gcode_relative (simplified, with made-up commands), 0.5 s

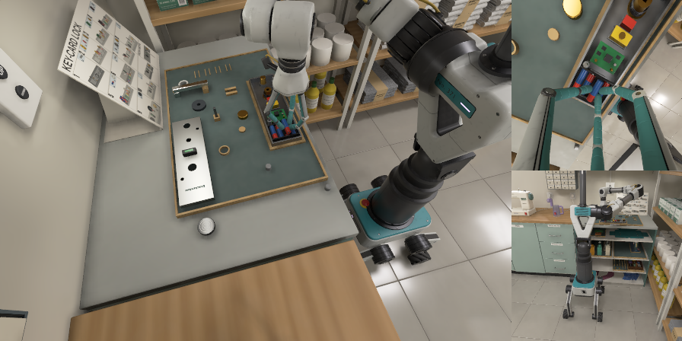R 435 -163 910, -1 -4 -100, -100 0 1, 11, tips 0 -16 199, 8 7 198, -6 7 198. Base. Camera 609 313 1466, -7 -53 -84, -97 24 -7

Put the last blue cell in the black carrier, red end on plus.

G91 G1 X-0.6 Y-3.5 Z-3.4 A5.8 B-0.2 C-0.5 S0.0
M100 (base) -0.2 -0.4 0.0
